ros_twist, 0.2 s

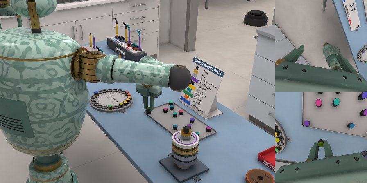R 329 -348 87, 0 -1 -100, -15 -99 1, 19. L 394 483 336, 0 0 -100, 23 -97 0, 110. Base. Camera -941 -879 911, 80 37 -47, 42 -91 0

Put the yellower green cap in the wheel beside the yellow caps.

right_twist: {linear: {x: 0.045, y: 0.222, z: -0.001}, angular: {x: 0.02, y: 0.00, z: -0.45}}
right_gripper: {position: 0.000}
left_twist: {linear: {x: 0.000, y: 0.000, z: 0.000}, angular: {x: 0.00, y: 0.00, z: 0.00}}
left_gripper: {position: 0.110}
cmd_vel: {linear: {x: 0.000, y: 0.000}, angular: {z: 0.00}}
